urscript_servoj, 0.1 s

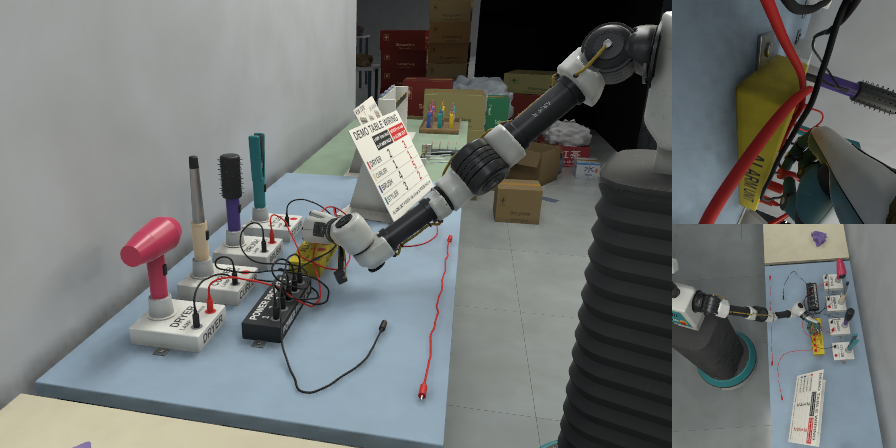R joints 21 38 20 -40 -70 47, 178 -762 854, -87 -34 -37, 34 -94 5, 0, tips 9 38 105, 19 55 109, 6 45 62, -10 43 56, -22 42 51. Torso joints 415. Base. Camera 1298 6 1379, -79 -51 -34, -55 84 0
servoj([0.3697, 0.6681, 0.3528, -0.7058, -1.2132, 0.8262])
rq_move(255)
set_thumb([0.009, 0.038, 0.105])
set_index([0.019, 0.055, 0.109])
set_middle([0.006, 0.045, 0.062])
set_ring([-0.010, 0.043, 0.056])
set_little([-0.022, 0.042, 0.051])
set_torso([0.415])
set_base([0.000, 0.000, 0.0000])

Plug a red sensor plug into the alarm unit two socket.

servoj([0.3332, 0.6637, 0.4165, -0.6802, -1.2433, 0.8032])
set_thumb([0.021, 0.060, 0.089])
set_index([0.024, 0.031, 0.090])
set_middle([0.007, 0.044, 0.063])
set_ring([-0.011, 0.043, 0.055])
set_base([0.000, 0.000, 0.0001])
